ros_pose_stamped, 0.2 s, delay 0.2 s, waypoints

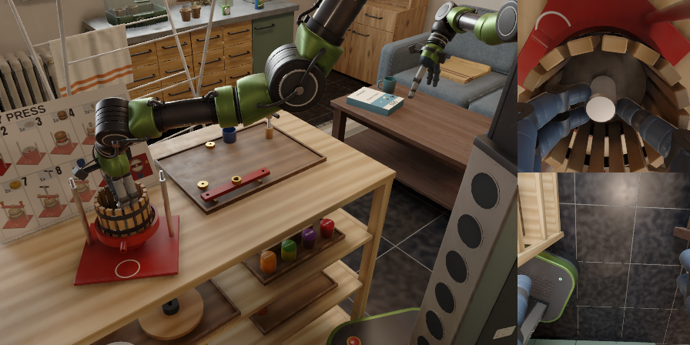R 594 -223 144, 5 2 -100, 52 -85 1, 126, tips 0 -75 146, 12 74 147, -12 74 147. L 214 761 124, -4 -1 -100, 88 46 -4, 21, tips 0 19 145, 12 -19 146, -12 -18 146. Base. Camera -587 630 718, 80 -19 -56, -23 -97 0
right_pose: {position: {x: 0.5944, y: -0.2234, z: 0.1441}, orientation: {x: -0.963, y: -0.270, z: -0.027, w: 0.005}}
right_gripper: {position: 0.1261}
right_thumb: {thumb_x: 0.0000, thumb_y: -0.0748, thumb_z: 0.1456}
right_index: {index_x: 0.0115, index_y: 0.0736, index_z: 0.1467}
right_middle: {middle_x: -0.0115, middle_y: 0.0736, middle_z: 0.1467}
left_pose: {position: {x: 0.2138, y: 0.7605, z: 0.1241}, orientation: {x: -0.517, y: -0.855, z: 0.016, w: 0.013}}
left_gripper: {position: 0.0207}
left_thumb: {thumb_x: 0.0000, thumb_y: 0.0189, thumb_z: 0.1451}
left_index: {index_x: 0.0115, index_y: -0.0195, index_z: 0.1463}
left_middle: {middle_x: -0.0115, middle_y: -0.0184, middle_z: 0.1464}
base: {forward: 0.0000, left: 0.0000, turn_left: 0.000}

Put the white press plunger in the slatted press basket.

right_pose: {position: {x: 0.5940, y: -0.2234, z: 0.1444}, orientation: {x: -0.963, y: -0.270, z: -0.027, w: 0.005}}
left_pose: {position: {x: 0.2145, y: 0.7605, z: 0.1305}, orientation: {x: -0.517, y: -0.855, z: 0.018, w: 0.015}}
left_gripper: {position: 0.0286}
left_thumb: {thumb_x: 0.0000, thumb_y: 0.0238, thumb_z: 0.1452}
left_index: {index_x: 0.0115, index_y: -0.0246, index_z: 0.1463}
left_middle: {middle_x: -0.0115, middle_y: -0.0230, middle_z: 0.1463}
base: {forward: -0.0001, left: -0.0001, turn_left: 0.000}
